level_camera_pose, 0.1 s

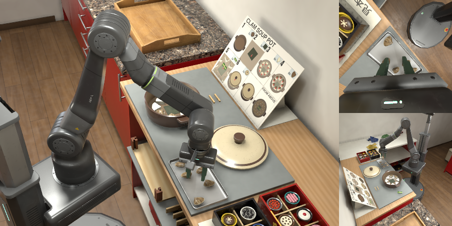R 112 1079 896, 0 100 1, -97 0 25, 38. Base. Camera 1179, 2 67 74, 100 -2 0
R528770474500600501403500525038 B500500500

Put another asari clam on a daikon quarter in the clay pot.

R531774465500600501404500528038
